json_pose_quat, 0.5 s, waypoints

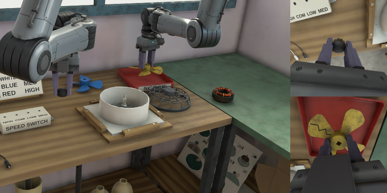R 453 -301 78, -1 0 -100, 14 -99 0, 39. L 199 198 153, 0 0 -100, -41 -91 0, 30. Base. Camera -850 676 696, 72 -55 -43, -56 -82 11
{"right": {"position": [0.453, -0.301, 0.078], "rotation": [0.001, 0.997, 0.071, -0.003], "gripper": 0.039}, "left": {"position": [0.199, 0.198, 0.153], "rotation": [0.000, 0.978, -0.207, 0.000], "gripper": 0.030}, "base": [0.000, 0.000, 0.000]}

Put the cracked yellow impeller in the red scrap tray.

{"right": {"position": [0.453, -0.301, 0.069], "rotation": [0.002, 0.997, 0.071, -0.002], "gripper": 0.029}, "left": {"position": [0.198, 0.198, 0.153], "rotation": [0.001, 0.978, -0.209, -0.001], "gripper": 0.001}, "base": [0.001, 0.000, 0.000]}
